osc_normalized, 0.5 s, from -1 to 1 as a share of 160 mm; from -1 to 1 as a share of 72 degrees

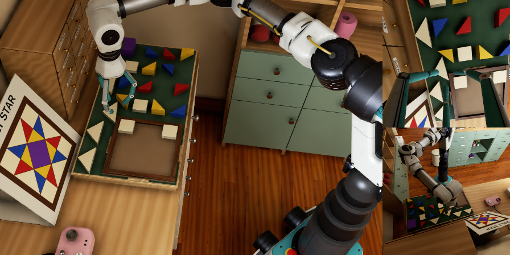R 406 -658 97, 0 1 -100, -11 99 1, 44, tips 0 -29 199, 25 14 200, -25 14 200. Base. Camera 855 156 1165, -43 -44 -79, -77 63 6

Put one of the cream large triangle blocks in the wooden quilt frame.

[0.021, -0.054, -0.089, 0.004, -0.006, -0.094, 0.49, 0.000, 0.000, 0.000, 0.000, 0.000, 0.000, 0.000, 0.000, 0.000, 0.000, 0.000, 0.000]
